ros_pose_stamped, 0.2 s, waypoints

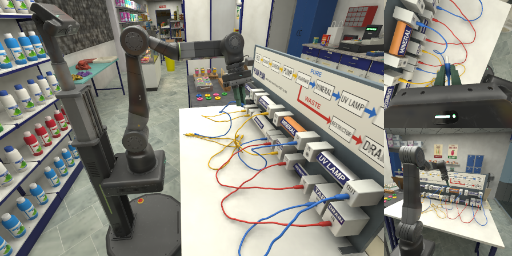R 536 -103 333, 14 -32 -94, -91 -42 0, 12. Base. Camera 305 -789 635, 4 86 -51, 100 -7 -5
pose: {position: {x: 0.5360, y: -0.1030, z: 0.3333}, orientation: {x: 0.828, y: -0.531, z: 0.150, w: 0.098}}
gripper: {position: 0.0124}
base: {forward: 0.0000, left: 0.0000, turn_left: 0.000}

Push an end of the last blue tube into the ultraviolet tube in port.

pose: {position: {x: 0.5412, y: -0.1615, z: 0.3347}, orientation: {x: 0.868, y: -0.461, z: 0.163, w: 0.086}}
gripper: {position: 0.0002}
base: {forward: -0.0002, left: 0.0000, turn_left: 0.000}
